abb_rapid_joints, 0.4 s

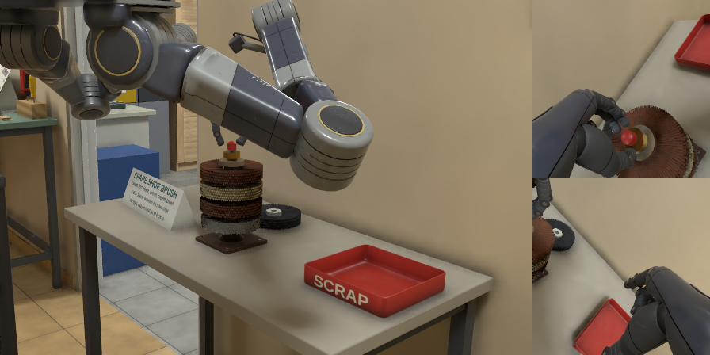R joints 53 69 -64 121 57 -94 38, 448 -166 284, 0 0 -100, 96 26 0, 72, tips 15 -12 123, 15 106 124, 6 44 74, -10 40 66, -21 39 60. L joints 39 65 -72 114 48 -87 39, 468 78 240, 0 0 -100, -92 40 0, 29, tips 15 -25 124, 24 -69 125, 6 -68 125, -10 -40 66, -22 -39 59. Torso joints 605. Base. Camera -326 -976 473, 63 74 -23, 76 -64 2
T_ROB_R: MoveAbsJ [52.5,69.4,-64.5,120.6,57.3,-93.8,37.8], vmax, fine, tool0;
T_ROB_R: g_MoveTo 71.9;
T_ROB_R: Set_thumb [15.1,-12.3,123.0];
T_ROB_R: Set_index [15.4,105.5,123.8];
T_ROB_R: Set_middle [6.3,43.8,74.3];
T_ROB_R: Set_ring [-10.0,40.2,66.4];
T_ROB_R: Set_little [-20.9,39.4,60.0];
T_ROB_L: MoveAbsJ [38.5,65.2,-71.9,113.6,47.8,-86.8,38.7], vmax, fine, tool0;
T_ROB_L: g_MoveTo 29.2;
T_ROB_L: Set_thumb [14.9,-24.5,124.5];
T_ROB_L: Set_index [23.6,-69.3,125.1];
T_ROB_L: Set_middle [6.1,-68.1,125.4];
T_ROB_L: Set_ring [-9.9,-40.1,65.8];
T_ROB_L: Set_little [-21.6,-38.8,59.3];
Set_torso [605.0];
Set_base [0.0,0.0,0.0];

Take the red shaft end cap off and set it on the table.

T_ROB_R: Set_thumb [14.9,-12.0,123.1];
T_ROB_R: Set_index [15.4,105.6,123.9];
T_ROB_R: Set_middle [6.5,43.7,74.9];
T_ROB_R: Set_ring [-10.3,40.2,67.1];
T_ROB_R: Set_little [-21.1,39.2,60.2];
T_ROB_L: MoveAbsJ [39.4,63.5,-73.6,113.6,45.8,-85.4,38.2], vmax, fine, tool0;
T_ROB_L: g_MoveTo 15.5;
T_ROB_L: Set_thumb [15.0,-31.9,124.5];
T_ROB_L: Set_index [23.6,-62.8,125.1];
T_ROB_L: Set_middle [6.0,-59.9,125.4];
T_ROB_L: Set_ring [-10.1,-40.1,66.2];
T_ROB_L: Set_little [-21.4,-38.8,59.2];
